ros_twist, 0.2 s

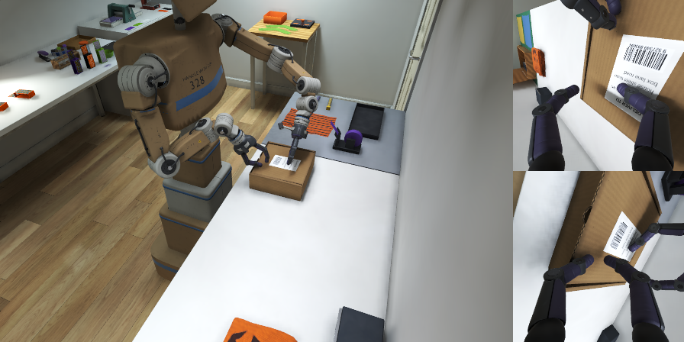R 357 -55 100, 54 29 -79, 69 38 62, 15, tips 0 -15 146, 0 16 147. L 462 -28 118, -3 -69 -72, -24 70 -67, 58, tips 0 37 146, 0 -38 147. Base. Camera 731 -1049 947, -29 71 -64, 93 38 0

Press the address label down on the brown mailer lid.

right_twist: {linear: {x: 0.000, y: 0.000, z: 0.000}, angular: {x: 0.00, y: 0.00, z: 0.00}}
right_gripper: {position: 0.021}
right_thumb: {thumb_x: 0.000, thumb_y: 0.000, thumb_z: 0.000}
right_index: {index_x: 0.000, index_y: 0.000, index_z: 0.000}
left_twist: {linear: {x: 0.037, y: 0.004, z: 0.001}, angular: {x: 0.00, y: 0.00, z: 0.00}}
left_gripper: {position: 0.066}
left_thumb: {thumb_x: 0.000, thumb_y: 0.000, thumb_z: 0.000}
left_index: {index_x: 0.000, index_y: 0.000, index_z: 0.000}
cmd_vel: {linear: {x: 0.000, y: 0.000}, angular: {z: 0.00}}
